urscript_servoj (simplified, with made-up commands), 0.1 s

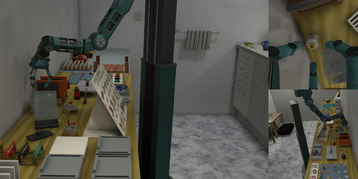R joints 3 26 70 -39 -77 -107, 572 -98 150, 10 -2 -99, -31 95 -5, 60, tips 0 -38 152, 33 19 152, -33 19 152. Torso joints 837. Base. Camera 936 1643 620, -46 -84 -27, -88 47 3
servoj([0.0585, 0.4614, 1.2225, -0.6762, -1.3399, -1.8740])
rq_move(151)
set_thumb([0.000, -0.038, 0.152])
set_index([0.033, 0.019, 0.152])
set_middle([-0.033, 0.019, 0.152])
set_torso([0.837])
set_base([0.000, 0.000, 0.0000])

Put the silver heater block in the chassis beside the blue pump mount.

servoj([0.0447, 0.4883, 1.0951, -0.6858, -1.1993, -1.8327])
rq_move(152)
set_index([0.033, 0.020, 0.152])
set_base([0.000, 0.000, 0.0005])
